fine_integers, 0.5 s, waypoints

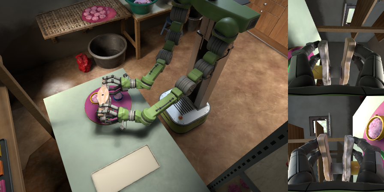R 756 -1 175, 91 -41 0, 1 1 -100, 77, tips 18 -46 147, 18 47 147, -18 47 147, -18 -45 146. L 853 175 174, 83 -56 0, 0 -1 100, 76, tips 19 46 147, 18 -46 146, -18 -46 147, -18 46 147. Base. Camera 921 764 1071, -30 -52 -80, -87 49 0
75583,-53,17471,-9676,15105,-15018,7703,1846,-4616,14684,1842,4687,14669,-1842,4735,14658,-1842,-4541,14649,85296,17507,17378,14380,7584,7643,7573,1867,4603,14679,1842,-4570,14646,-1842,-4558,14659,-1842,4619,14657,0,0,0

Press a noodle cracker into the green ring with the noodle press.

75728,-409,17534,-11011,14834,-15906,6136,1863,-2171,14283,1842,573,13718,-1842,800,13861,-1842,-567,13696,84830,15918,17440,15091,6724,8683,6117,1852,2162,14274,1842,-587,13700,-1842,-646,13760,-1842,645,13753,6,1,1
